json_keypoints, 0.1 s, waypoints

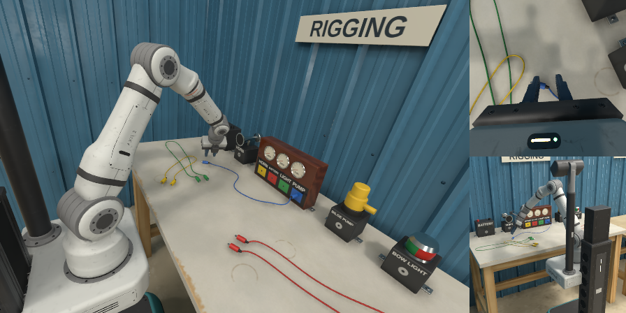R 561 309 54, 15 51 -85, 96 -28 0, 30. Base. Camera 81 -526 497, 55 72 -42, 82 -55 13
{"arm": {"points": [543.4, 247.8, 155.0, 537.2, 316.3, 53.6, 585.3, 302.4, 53.5]}, "base": [0.0, 0.0, 0.000]}

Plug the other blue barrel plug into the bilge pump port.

{"arm": {"points": [570.3, 245.6, 155.6, 535.3, 304.8, 54.1, 584.8, 312.7, 54.1]}}
